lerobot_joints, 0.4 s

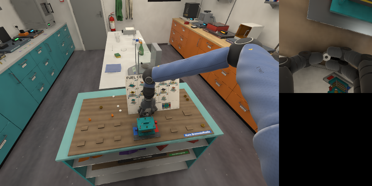R joints 93 28 -116 105 -66 -5 60, 704 -106 12, 1 -1 -100, -27 96 -1, 6, tips 0 -16 159, 15 12 160, -15 11 160. Torso joints 777. Base. Head -4 42. Camera 141 -10 759, 74 -4 -67, -6 -100 0
{"j1.pos": 93.2, "j2.pos": 28.1, "j3.pos": -116.5, "j4.pos": 105.2, "j5.pos": -65.5, "j6.pos": -4.5, "j7.pos": 59.7, "grip.pos": 4, "thumb_x.pos": 0.0, "thumb_y.pos": -16.4, "thumb_z.pos": 158.5, "index_x.pos": 15.2, "index_y.pos": 12.1, "index_z.pos": 160.5, "middle_x.pos": -15.2, "middle_y.pos": 11.1, "middle_z.pos": 160.2, "t1.pos": 777.3, "forward.pos": 0.0, "left.pos": 0.0, "turn_left.pos": 0.0, "pan.pos": -3.6, "tilt.pos": 42.0}

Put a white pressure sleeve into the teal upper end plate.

{"j1.pos": 93.8, "j2.pos": 28.3, "j3.pos": -116.1, "j4.pos": 105.7, "j5.pos": -66.1, "j6.pos": -4.1, "j7.pos": 60.0, "grip.pos": 2, "thumb_x.pos": 0.0, "thumb_y.pos": -15.0, "thumb_z.pos": 157.6, "index_x.pos": 15.2, "index_y.pos": 9.5, "index_z.pos": 159.4, "middle_x.pos": -15.2, "middle_y.pos": 10.4, "middle_z.pos": 159.8, "t1.pos": 777.4, "forward.pos": 0.0, "left.pos": 0.0, "turn_left.pos": 0.0, "pan.pos": -3.8, "tilt.pos": 42.0}
